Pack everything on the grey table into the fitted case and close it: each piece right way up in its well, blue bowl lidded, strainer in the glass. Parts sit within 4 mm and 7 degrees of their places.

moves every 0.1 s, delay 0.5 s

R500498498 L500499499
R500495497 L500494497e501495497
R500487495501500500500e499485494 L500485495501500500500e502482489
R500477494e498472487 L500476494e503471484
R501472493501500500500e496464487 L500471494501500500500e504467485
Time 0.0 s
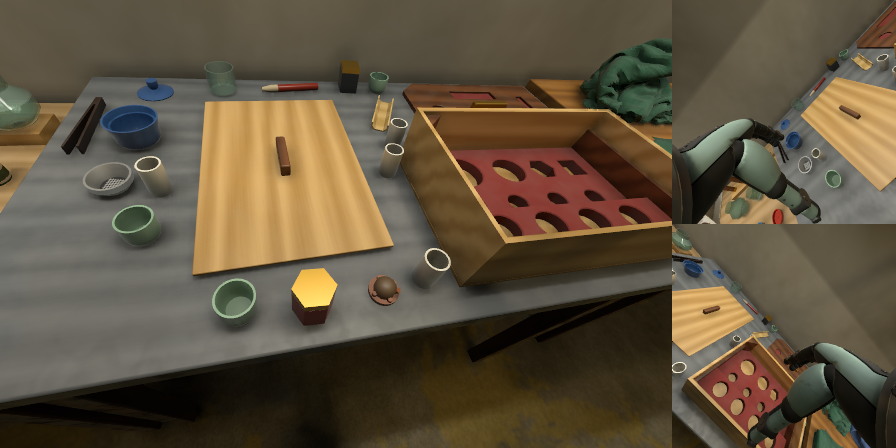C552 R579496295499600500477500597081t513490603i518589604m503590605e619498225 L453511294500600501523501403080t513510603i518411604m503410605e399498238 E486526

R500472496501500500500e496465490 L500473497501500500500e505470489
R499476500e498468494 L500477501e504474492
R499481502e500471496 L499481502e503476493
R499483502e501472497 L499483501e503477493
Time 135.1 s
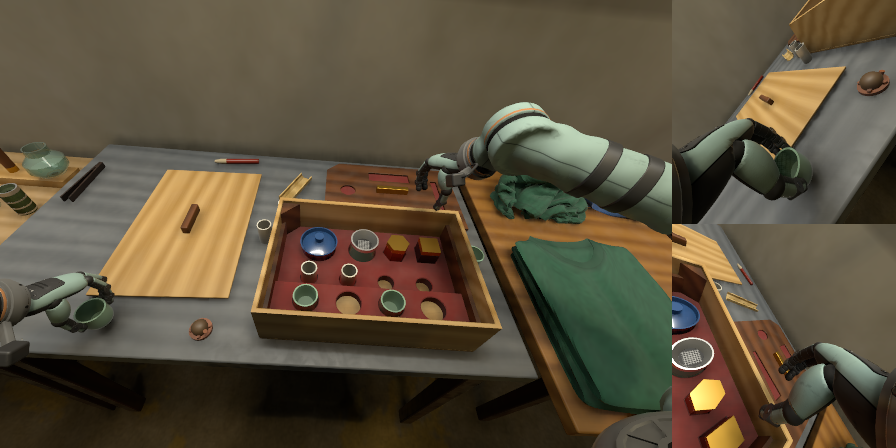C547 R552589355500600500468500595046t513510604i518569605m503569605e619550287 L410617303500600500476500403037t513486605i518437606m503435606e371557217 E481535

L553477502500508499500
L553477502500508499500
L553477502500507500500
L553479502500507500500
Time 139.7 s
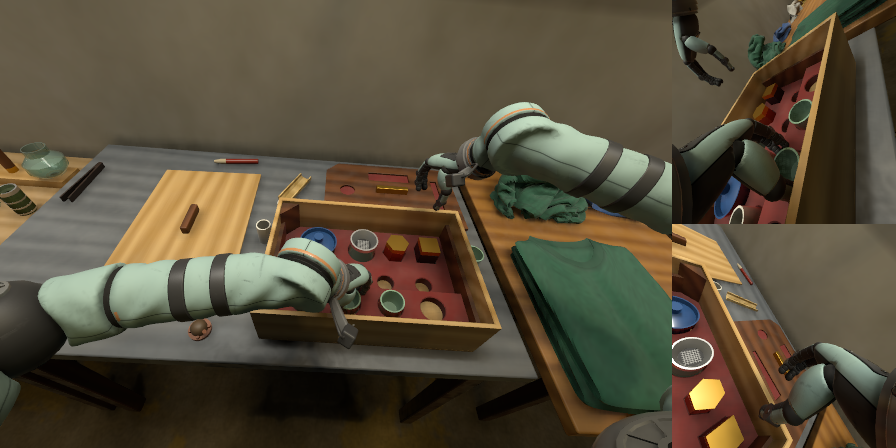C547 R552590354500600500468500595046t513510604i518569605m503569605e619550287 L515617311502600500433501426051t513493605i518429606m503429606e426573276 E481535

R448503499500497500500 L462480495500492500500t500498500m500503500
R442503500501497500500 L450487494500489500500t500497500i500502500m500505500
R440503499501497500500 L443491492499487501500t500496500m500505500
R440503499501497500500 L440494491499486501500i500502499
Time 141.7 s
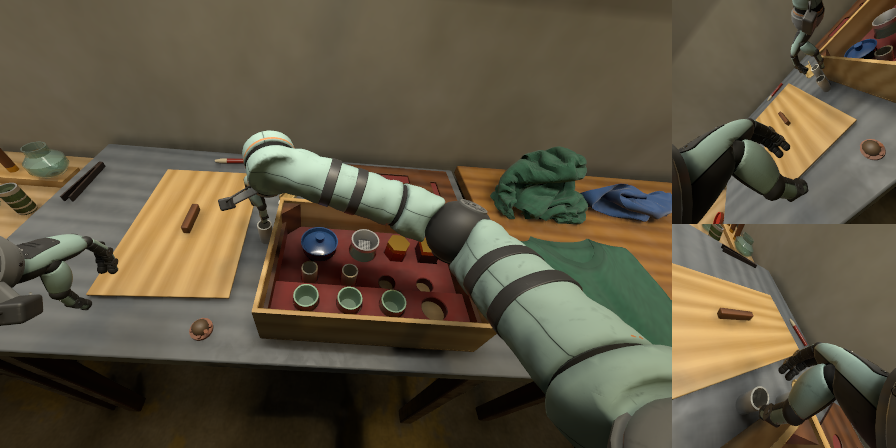C547 R467609355500600500453500588046t513510604i518569605m503569605e551576316 L417592300502600500505500400042t512488605i518433605m503433605e371542215 E481535

L476496496500494501500
L489497498500497501500
L498498499
hold
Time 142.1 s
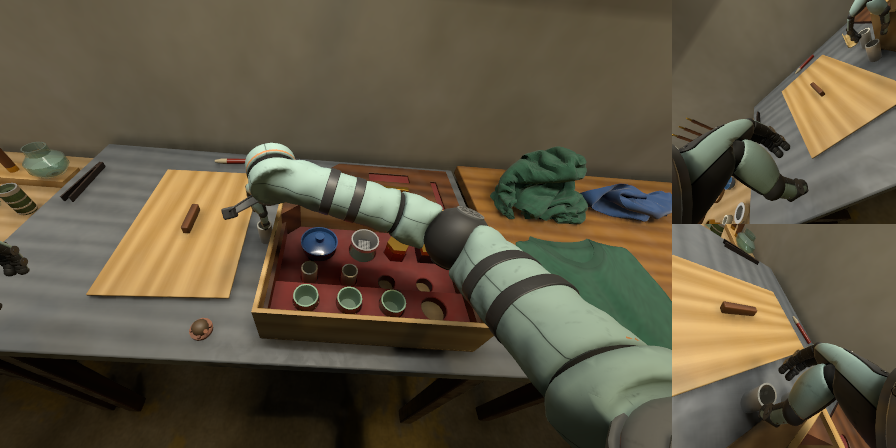C547 R467612355500600500453500588046t513510604i518569605m503569605e551576316 L391590297501600500525499403042t512488605i518433605m503433605e372536204 E481535

hold
hold
hold
L503497500
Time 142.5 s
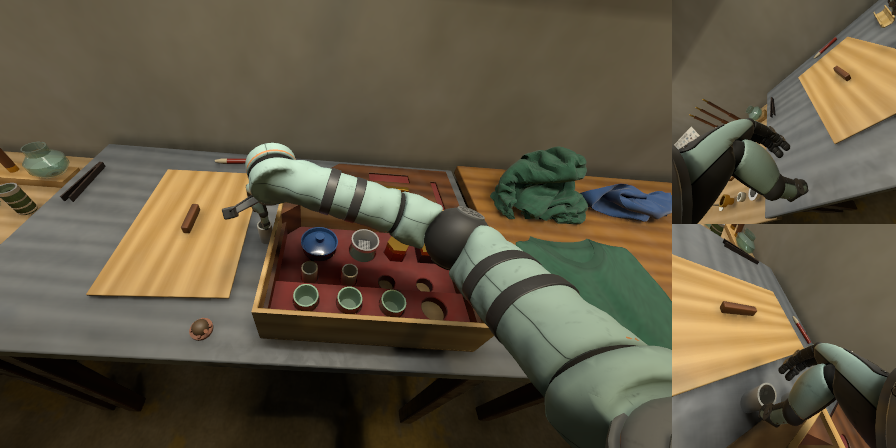C547 R467612355500600500453500588046t513510604i518569605m503569605e551576315 L382589296501600500532499405042t512488605i518433605m503433605e372535202 E481535

hold
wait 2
R502507500t500501500i500499500m500499500
R503516500t500506500i500497500
R502518500t500503500i500498500m500498500
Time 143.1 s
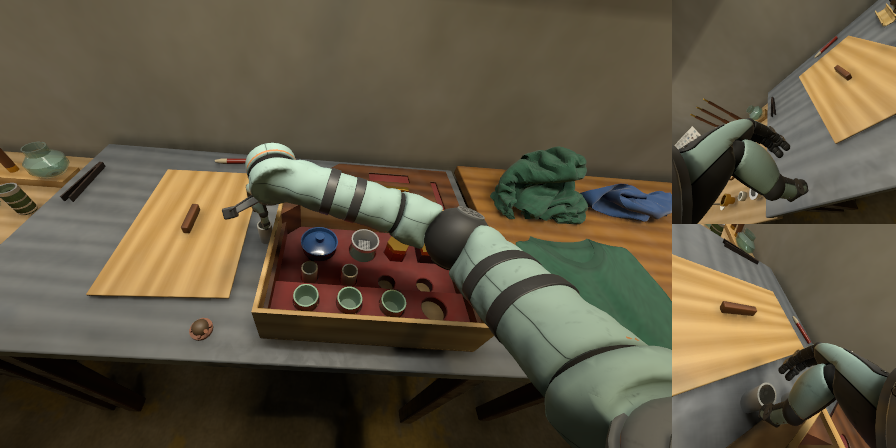C547 R467612355500600500453500588046t513510604i518569605m503569605e551576315 L382589296501600500532499405042t512488605i518433605m503433605e372535202 E481535

R501514500t500502500m500499500
R501507499500500501500t500506499i500496500m500497500
Rt500504500i500495500m500496500
Rt500504500i500495500m500495500
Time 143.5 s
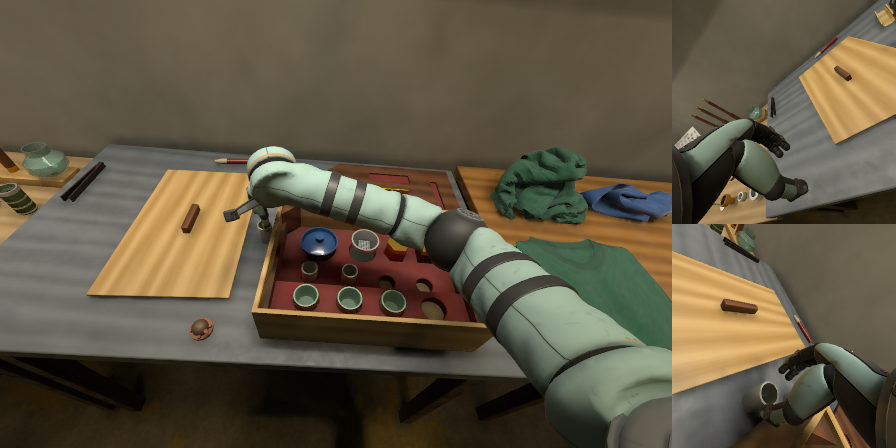C547 R468616356500600500453500588043t513512604i518568605m503568605e551578315 L382589296501600500532499405042t512488605i518433605m503433605e372535202 E481535

Rt500503500i500495500m500495500
R501499499t500503500i500495500m500495500
Rt500503500i500495500m500495500
Rt500498500i500501500m500495500
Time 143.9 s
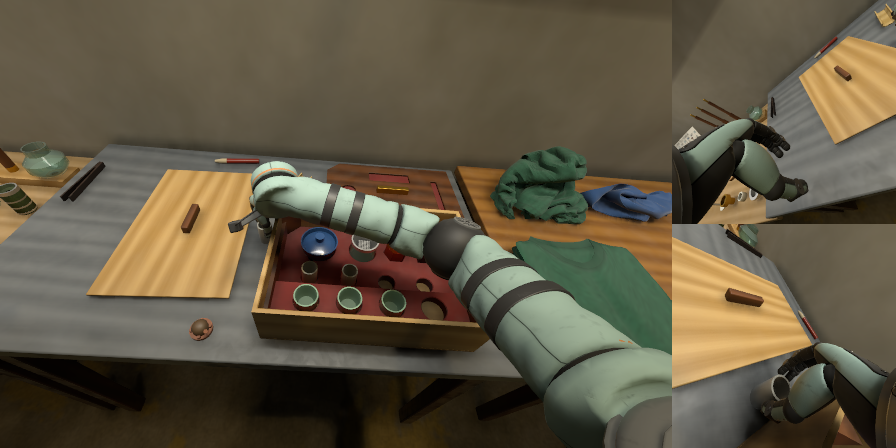C547 R468620356500600500453500588035t513517604i518564605m503565605e551580314 L382589296501600500532499405042t512488605i518433605m503433605e372535202 E481535

Rt500502500i500498500m500500499
Rt500508498i500495499m500500499
R501497499t500511498i500494499m500499500
R501489499m500498500
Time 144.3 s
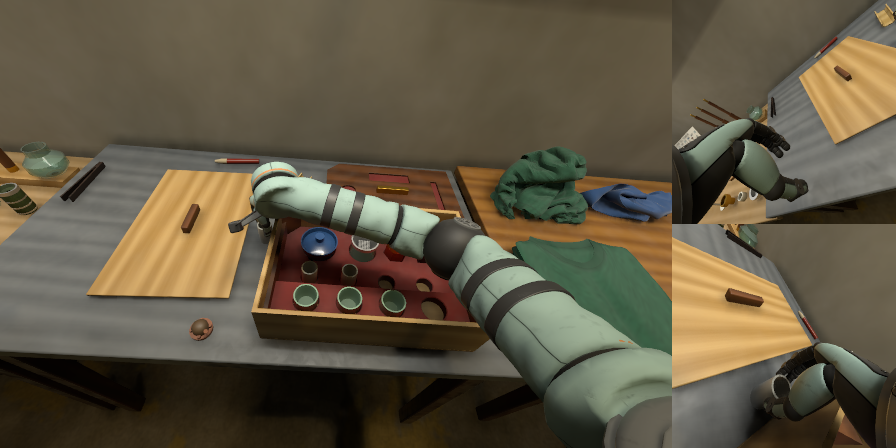C547 R468620356500600500453500588027t513519605i518559605m503559605e551580314 L382589296501600500532499405042t512488605i518433605m503433605e372535202 E481535

R502479499i499493498m500496499
R502465499t501509498m500495499
R502454500
R502448499t501510498
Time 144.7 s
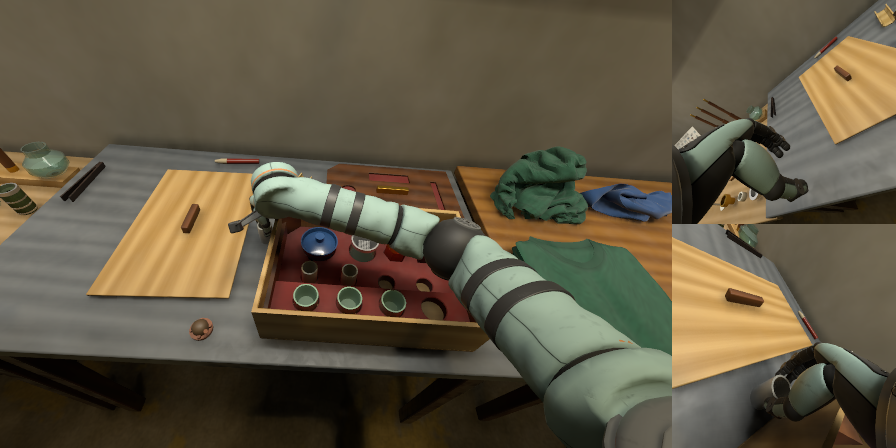C547 R468620356500600500453500588026t513520604i518558605m503560605e551580314 L382589296501600500532499405042t512488605i518433605m503433605e372535202 E481535

R504448498500499500500t501512498i500492499
R511458495500498500500t501513497i500492498
R521472491500497500500i500491498
R534485485500495500500m501495498
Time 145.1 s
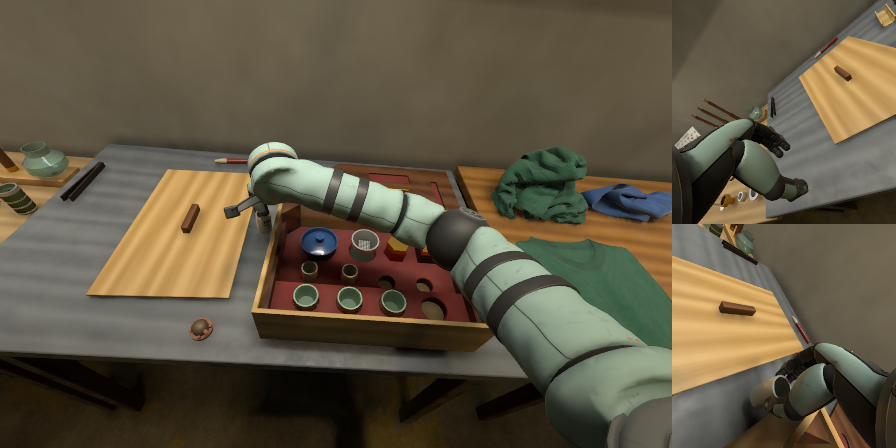C547 R468606356500600500453500588025t513520604i518558605m503559605e551574316 L382589296501600500532499405042t512488605i518433605m503433605e372535202 E481535

R546496480499494499500 L502498499
R551505478499493499500
R553511477499492500500
R553514476499492500500
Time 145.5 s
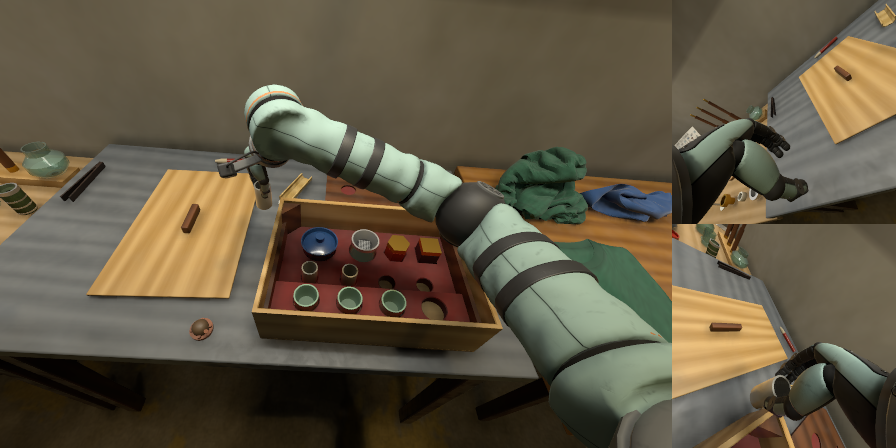C547 R475587353499600501450499587025t513520604i518557605m503559605e556566319 L383589296501600500532499405042t512488605i518433605m503433605e372535202 E481535

R553515476499492499500
R553515476499492499500
R552515476499492499500
R551516477499492499500
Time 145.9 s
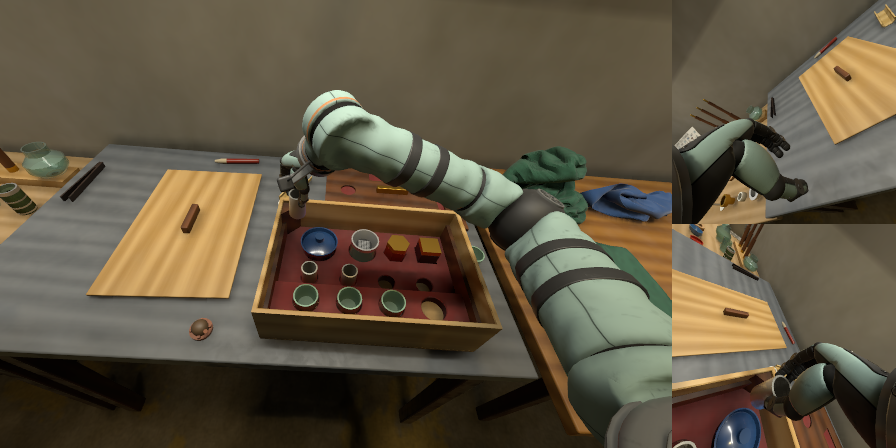C547 R494590345499600501442499581025t513520604i518557605m504559605e578568315 L382589296501600500532500405042t512488605i518433605m503433605e372535202 E481535

R548517478499493499500e546490457
R539519482499494500500t502514497e534493462
R528522487499496500500
R516523493499498499500
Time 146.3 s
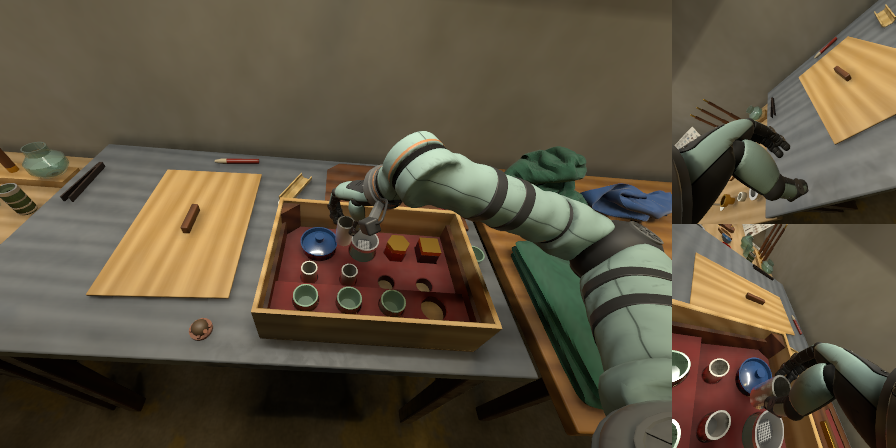C547 R519597333499600501431499573025t513520604i518557605m504559605e604568301 L382589296501600500532500405042t512488605i518433605m503433605e371535202 E481535

R507520497
R502511498
hold
hold
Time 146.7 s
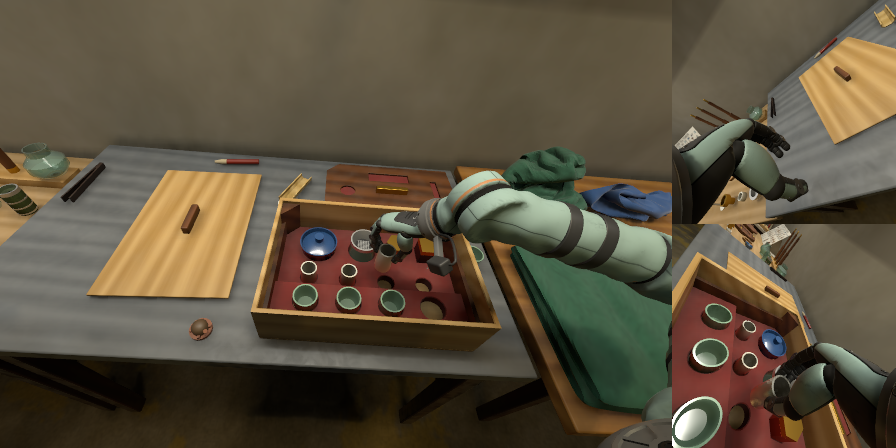C547 R534606327499600500426499567025t513520605i518557605m504558605e620565285 L382589296501600500532500405042t512488605i518433605m503433605e371535202 E481535

hold
R500502499
R500505500501500499500
R500505500
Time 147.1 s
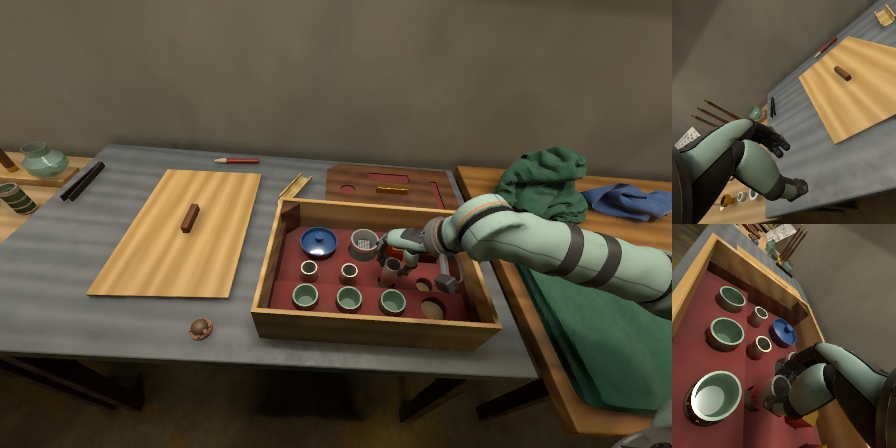C547 R535611326500600500426500567025t513520605i518557605m504558605e621567282 L382589296501600500532499405042t512488605i518433605m503433605e371535202 E481535

R500506499
R500507499
R501508499
R501508499
R500508499
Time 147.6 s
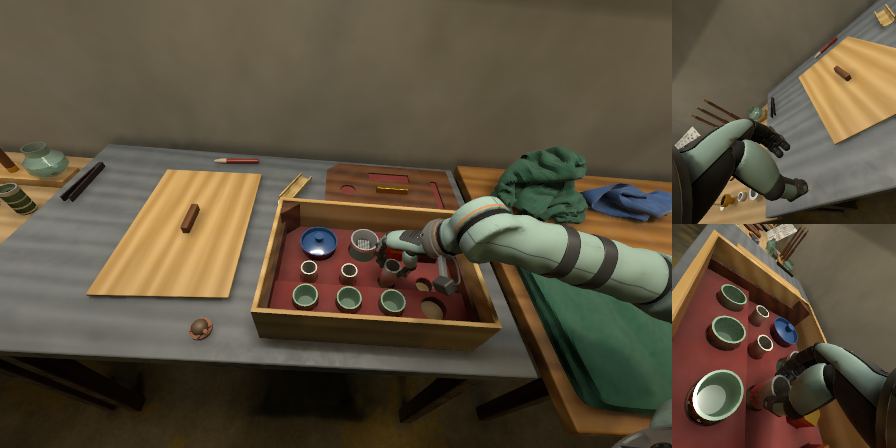C547 R535612326501600500426500567025t513520605i518557605m504558605e621569283 L382589296500600500532499405042t512488605i518433605m503433605e371535202 E481535

R500504499
R501500499
hold
hold
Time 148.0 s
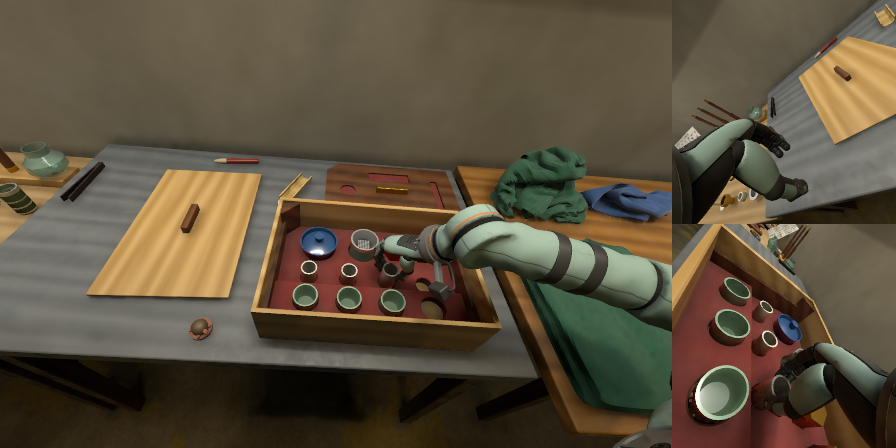C547 R535616326501600501426500567025t513520605i518557605m504558605e620572282 L382589296500600500532499405042t512488605i518433605m503433605e371535202 E481535

Rt501510497i499494498m500497499
Rt500503500i500498500m500499500
R500499499t500499500i500501500m500501500
Rt500499500i500501500m500501500
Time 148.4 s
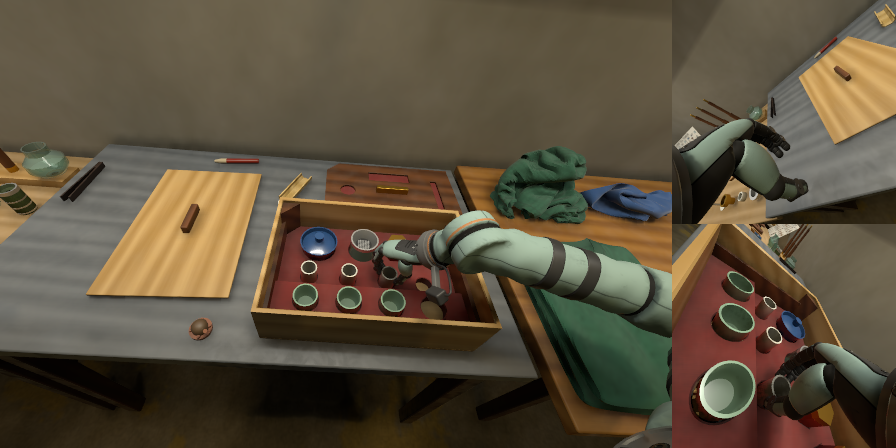C547 R535618326501600501426500567025t513520605i518557605m504558605e620573282 L382589296501600500532500405042t512488605i518433605m503433605e371535202 E481535

Rt500498500i500502500m500502500
Rt500498500i500502500m500502500
Rt500495500i500506500m500505500
Ri500505500m500504500
Rm500502500
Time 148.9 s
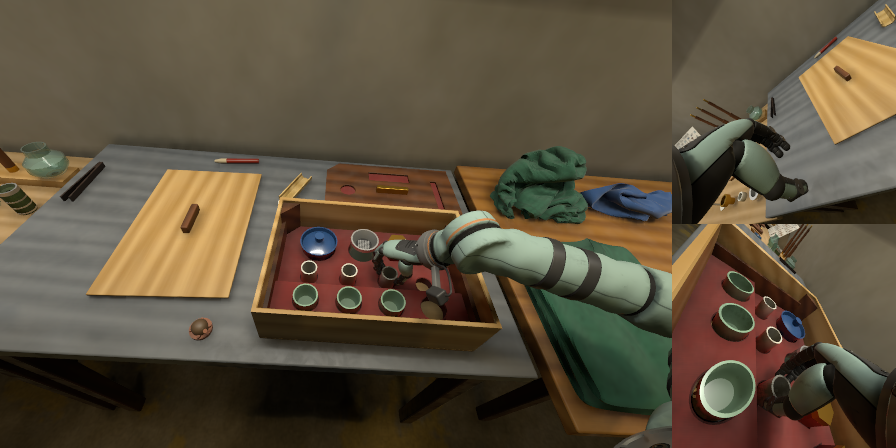C547 R535618326501600501426500567028t513519605i518559606m504560605e620573282 L382589296501600500532499405042t512488605i518433605m503433605e371535202 E481535

Rt500499500i499501500
R501497499t500498500i499501500m500502500
R500488500500499500500
R497479502i500502500m500502500
R490476508500497500500t500497500i500503500m500503500
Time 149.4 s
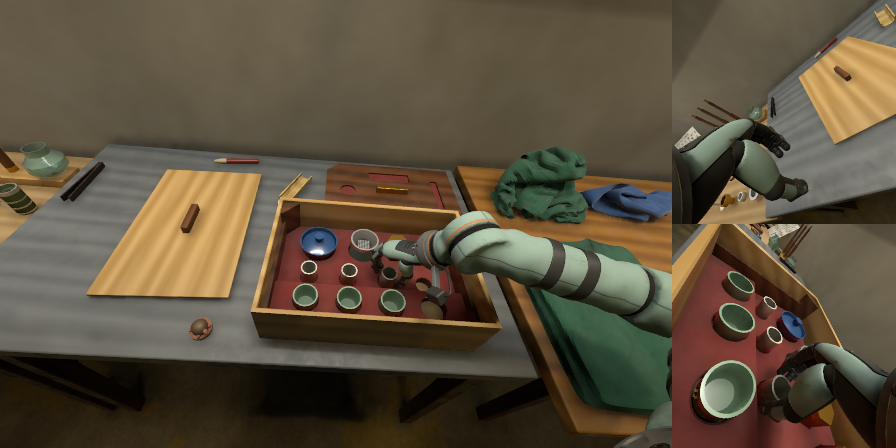C547 R535618326501600501426500567038t513514605i518565606m504565605e620573282 L382589296501600500532499405042t512488605i518433605m503433605e371535202 E481535

R482477514499494500500
R473481523499490500500
R464484529500487500500
R460484532501486501500e456515536
R459484532501486501500e453512533
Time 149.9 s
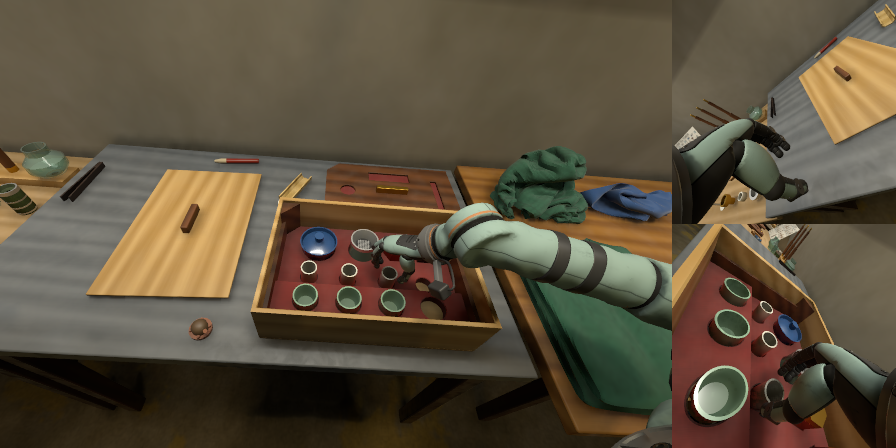C547 R533613327501600501425500566042t513512605i518566606m503567605e619569285 L382589296500600500532500405042t512488605i518433605m503433605e371535202 E481535

R459484532500486500500
R460485532500486500500
R461488532501486501500
R463491531501487501500
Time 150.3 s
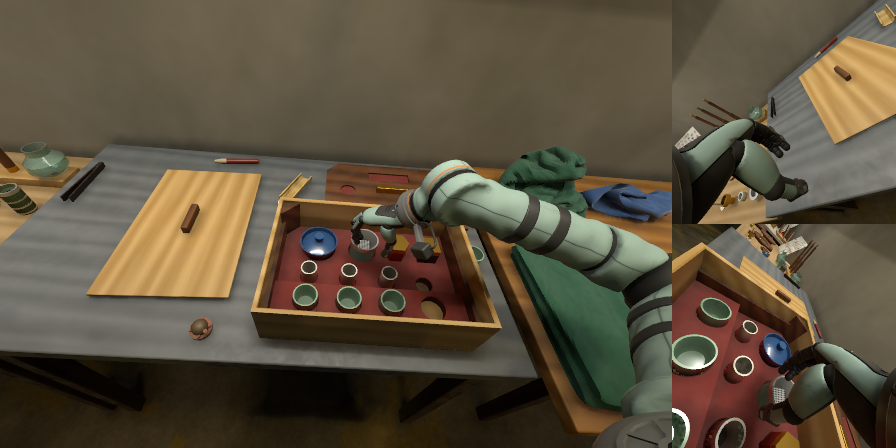C547 R520605338501600500415501552046t513510605i518568606m503569605e604573300 L382589296500600500532499405042t512488605i518433605m503433605e371535202 E481535

R466495529501489501500
R469499526501490501500
R472506523501490501500
R475512520502491501500
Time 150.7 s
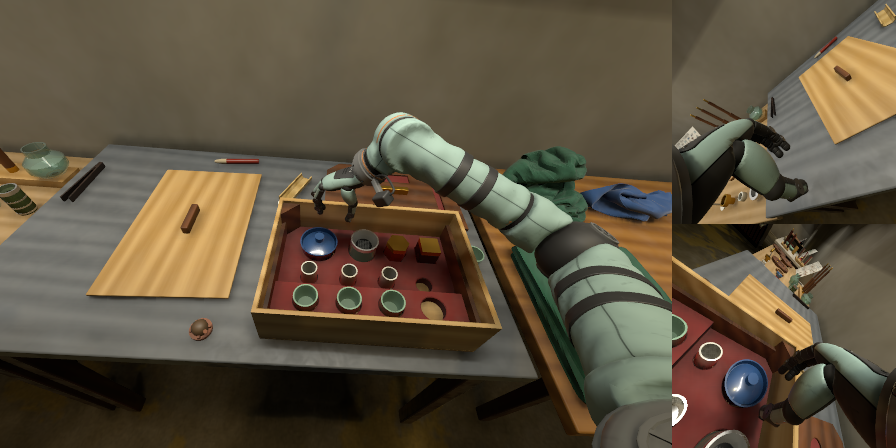C547 R502599353501600499405502532046t513510605i518568606m503569605e581573313 L382589296500600500532499405042t512488605i518433605m503433605e372535202 E481535

R480521516502493500500
R486527512501495500500
R492526508501497500500
R496520504501499500500
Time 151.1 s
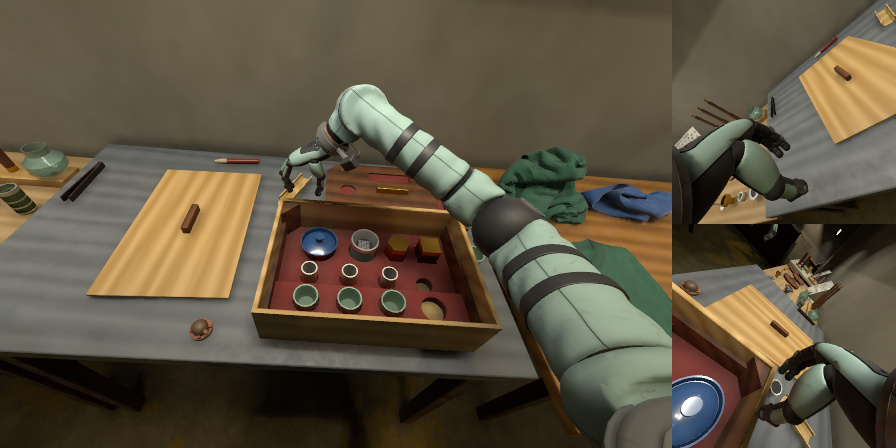C547 R485599367500600498401501513046t513510605i518568606m503569605e559570318 L382589296500600500532499405042t512488605i518433605m503433605e372535202 E481535

R499511501
R501502499501500500500
hold
hold
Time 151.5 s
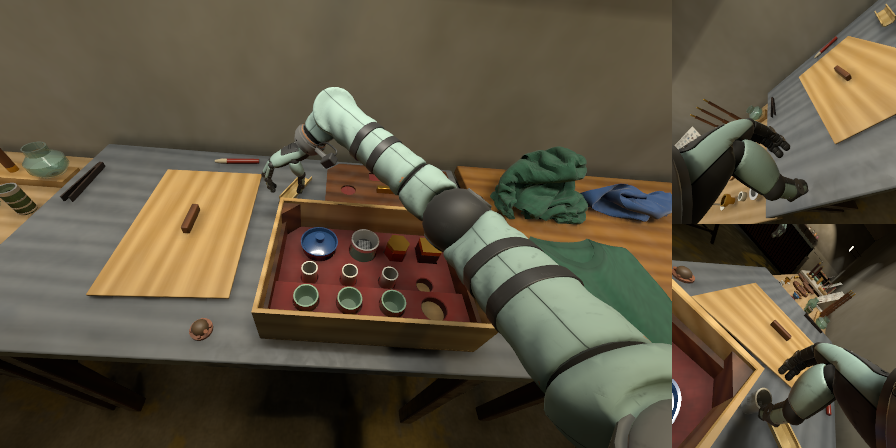C547 R478608373500600499400500504046t513510605i518568606m503569605e544569317 L383589296501600500532499405042t512488605i518433605m503433605e372535202 E481535

hold
hold
R503507500t500501500
R504515501500500501500t500506500i500497500m500498500
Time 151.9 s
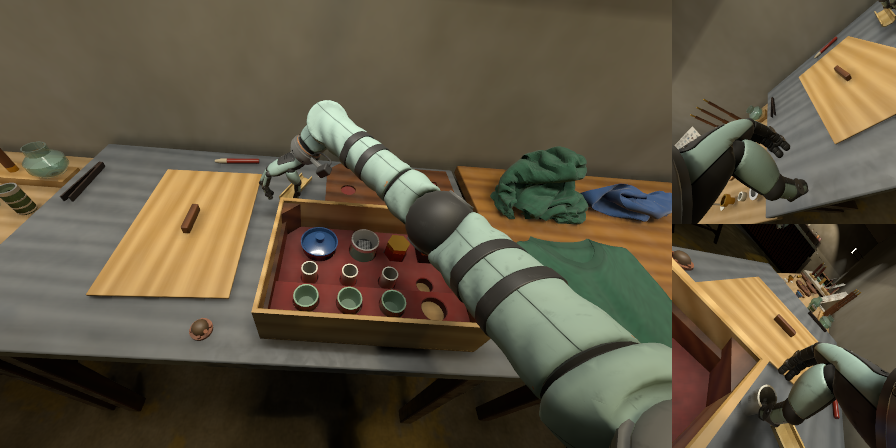C547 R477612374500600500400500503046t513510605i518568606m503569605e542570316 L383589296501600500532500405042t512488605i518433605m503433605e372535202 E481535

R503516501t500503500i500498500
R501514499t500503500
R501507498t500507499i500495499m500497499
Rt500504500i500495500m500495500
Rt500504500i500495500
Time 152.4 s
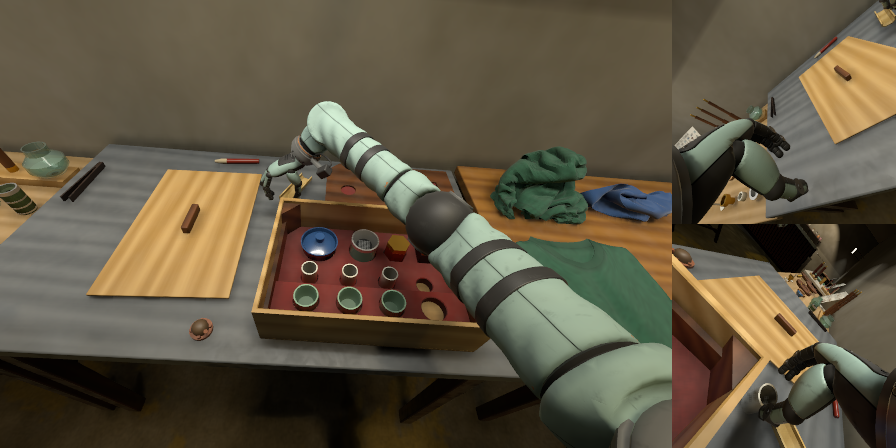C547 R477616374500600500400500503044t513512605i518568606m503568605e541571316 L382589296501600500532499405042t512488605i518433605m503433605e372535202 E481535

Rt499503500i500496500m500496500
Rt499504500i500495500m500495500
Rt500499500i500497500m500495500
Rt500499500i500501500m500495500
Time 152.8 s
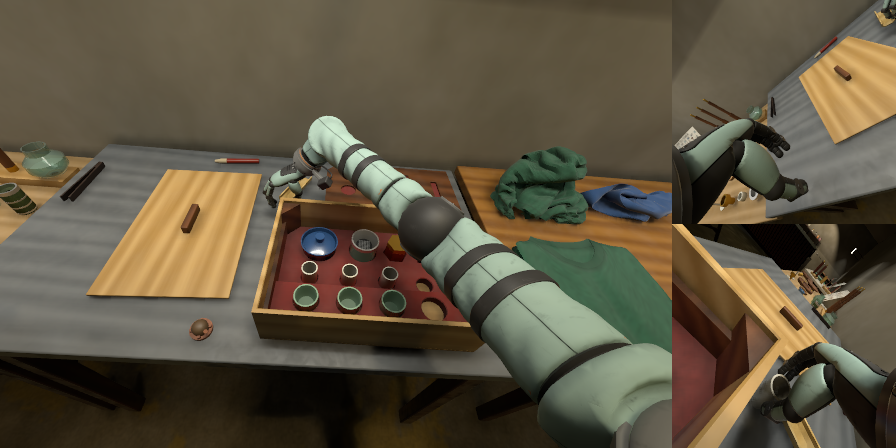C547 R477620375500600500400500503035t513517604i518564605m503566605e540572315 L383589296501600500532499405042t512488605i518433605m503433605e372535202 E481535

Ri500501500m500495500
Rt500503500i500497500m500500499
Rt501509498i500494499m500500499
Rt501512497i500492498m500498499
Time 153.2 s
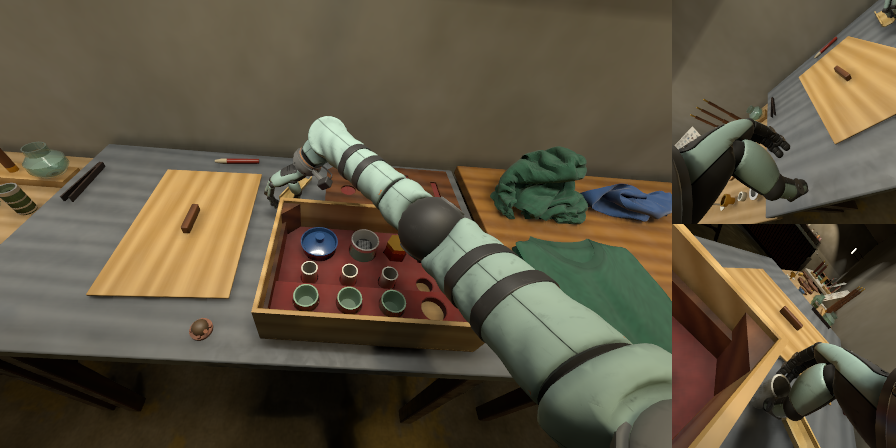C547 R477620375500600500400500503028t512519605i518560606m504560605e539572315 L382589296501600500532499405042t512488605i518433605m503433605e372535202 E481535

R502497498t501509498i500494498
R502489498t500509498
R502479498m500497499
R503466497
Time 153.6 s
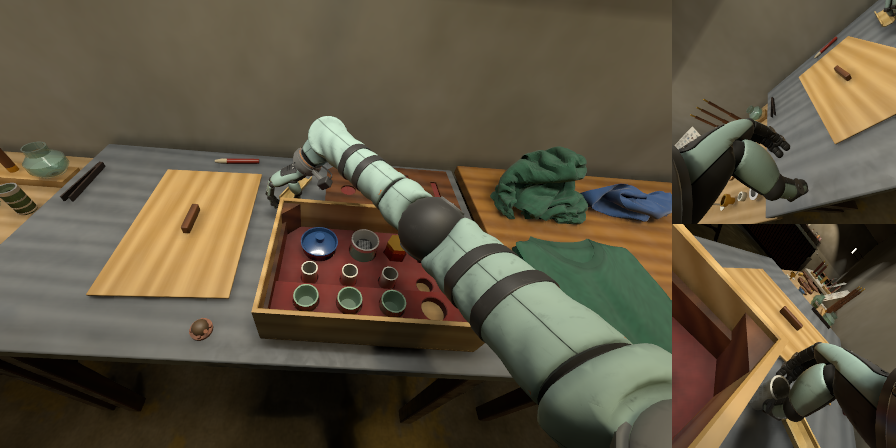C547 R477620375500600500400500503028t513518605i518559606m503558605e540572315 L383589296501600500532499405042t512488605i518433605m503433605e372535202 E481535

R504454496
R506449496i499493499
R508449495500501500500t501511498m500496499
R514459490500502500500t501512497i499491498
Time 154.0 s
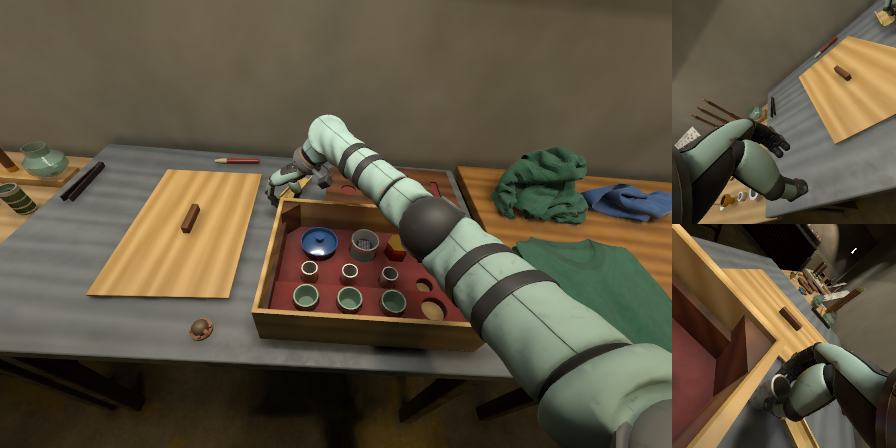C547 R477617375500600500400500503026t513520604i518558605m503558605e541571316 L383589296501600500532499405042t512488605i518433605m503433605e372535202 E481535

R522472485500503500500t501513497
R531484481499504500500
R537493477499504501500
R543497474499505501500e554509492
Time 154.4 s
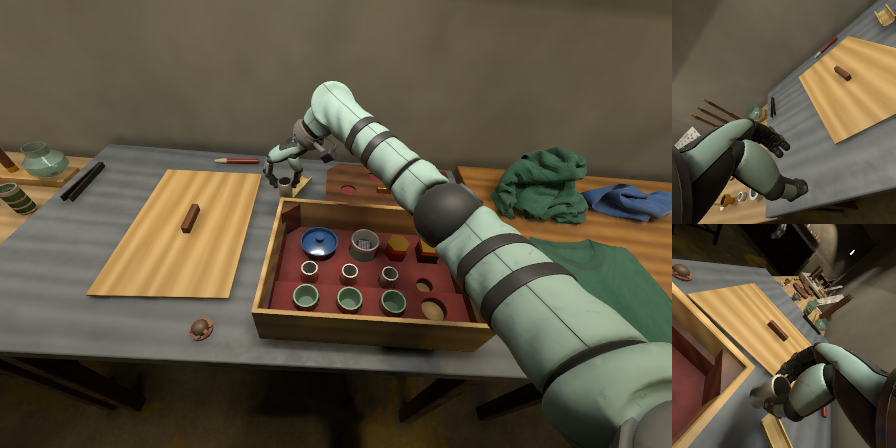C547 R479598374500600500400500504026t512520604i518558605m503558605e547564318 L382589296501600500532499405042t512488605i518433605m503433605e372535202 E481535

R547500471499506500500
R548504469498506500500
R549508468498505500500
R549512469499506500500
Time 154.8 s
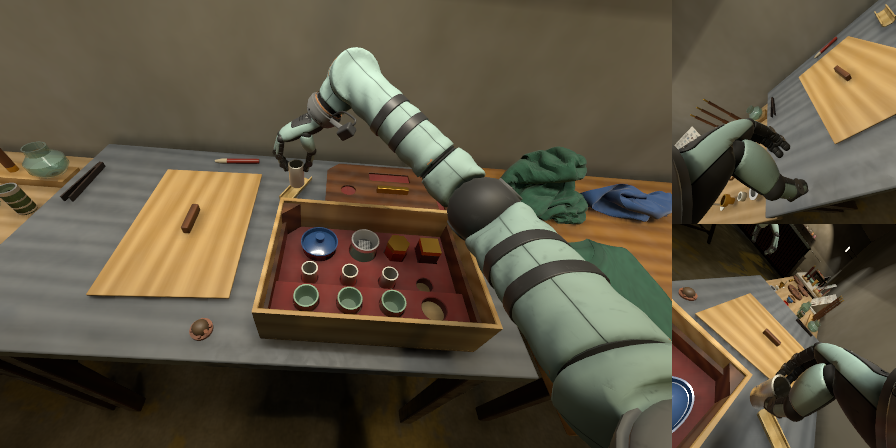C547 R491587366500600501400500510025t513520604i517558605m503557605e565567318 L383589296501600500532499405042t512488605i518433605m503433605e372535202 E481535

R548514469499506500500
R547514470498505500500
R546514470498505500500e542497460
R543514472499505499500e537495460
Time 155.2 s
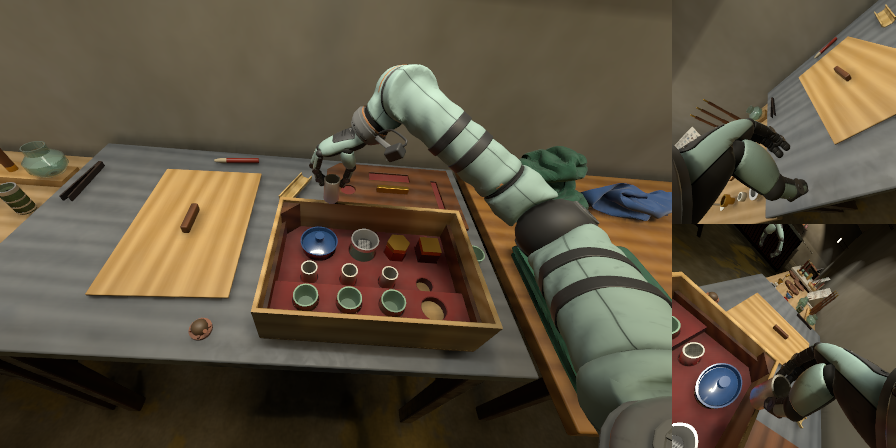C547 R509588354499600501402499518025t513520604i517558605m503557605e591569309 L382589296501600500532500405042t512488605i518433605m503433605e372535201 E481535

R540513475499505499500e532491461
R536512477499505500500e526492463
R533512479499504500500e520497465
R528516482499503499500
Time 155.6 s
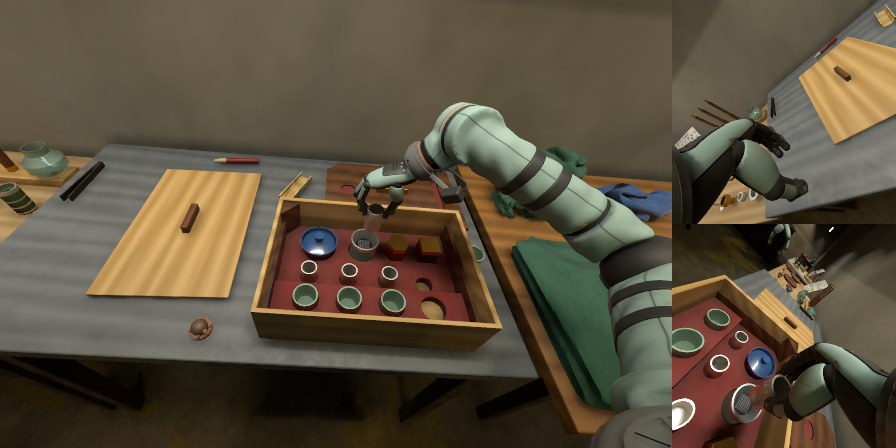C547 R533595339499600501404499528025t513520604i517558605m503557605e613569293 L382589296501600500532499405042t512488605i518433605m503433605e371535202 E481535

R523520486500503499500
R514522491
R506519496
R502510499t500510498i500492498m501496499
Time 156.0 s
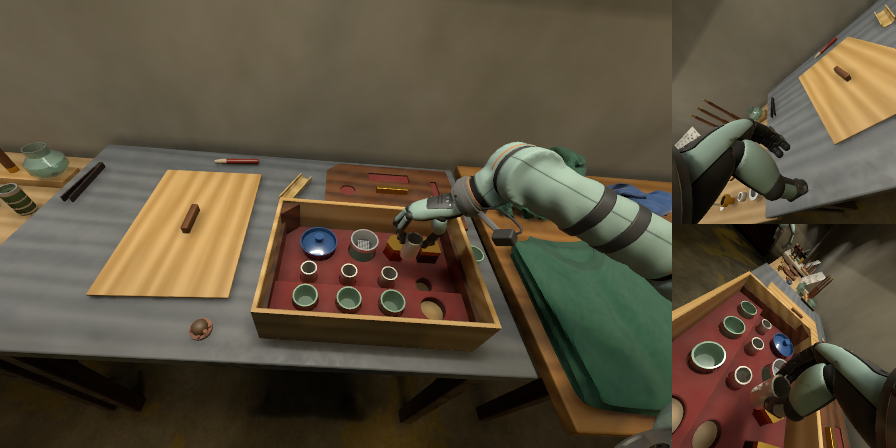C547 R548601330499600500406499535025t513520604i517558605m503557605e625566275 L382589296501600500532499405042t512488605i518433605m503433605e371535202 E481535

R501503499t500508499i500494499m501497499
hold
Rt500509498
hold
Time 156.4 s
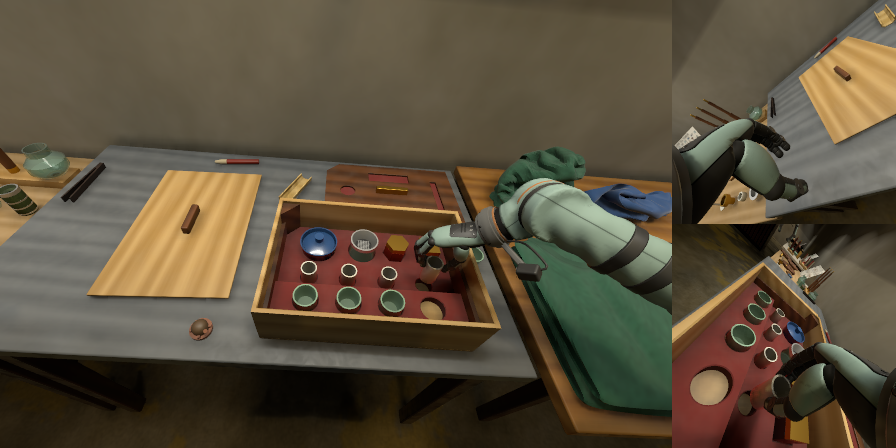C547 R555609326499600500407499537025t513520604i517558605m503557605e628571267 L382589296500600500532500405042t512488605i518433605m503433605e371536203 E481535

R500501500499500500500
R500503501498500501500
R500504500
R500505499
